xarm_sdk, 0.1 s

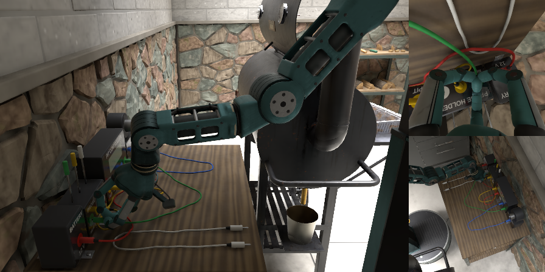R 666 16 917, 64 15 -76, 49 67 55, 0, tips 0 -11 138, 10 6 137, 0 0 132. Base. Camera 492 626 1354, -8 -93 -37, -100 9 -2
arm.set_servo_cartesian([666.5, 16.0, 917.1, 143.7, 20.5, 129.1])
arm.set_gripper_position(0)
arm.move_thumb(0.0, -10.8, 137.7)
arm.move_index(9.8, 5.6, 137.4)
arm.move_middle(-0.1, 0.1, 132.3)
base.move(0.0, 0.0, 0.0)

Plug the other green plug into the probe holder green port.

arm.set_servo_cartesian([667.7, 15.9, 915.0, 143.5, 20.5, 128.9])
arm.set_gripper_position(146)
arm.move_thumb(0.0, 15.9, 113.0)
arm.move_index(-20.7, -11.6, 101.2)
arm.move_middle(21.4, -12.6, 105.0)
base.move(0.2, 0.0, 0.0)
